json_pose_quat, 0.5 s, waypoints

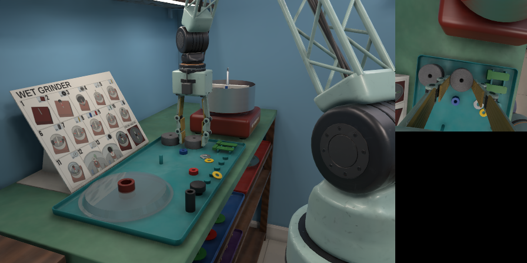R 527 -424 41, 0 0 -100, -100 -2 0, 71. Base. Camera 114 549 408, 36 -88 -31, -93 -38 0
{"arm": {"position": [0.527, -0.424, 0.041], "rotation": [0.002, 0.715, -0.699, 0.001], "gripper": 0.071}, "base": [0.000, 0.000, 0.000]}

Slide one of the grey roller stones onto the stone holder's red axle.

{"arm": {"position": [0.524, -0.441, 0.197], "rotation": [0.003, 0.715, -0.699, 0.000], "gripper": 0.070}}
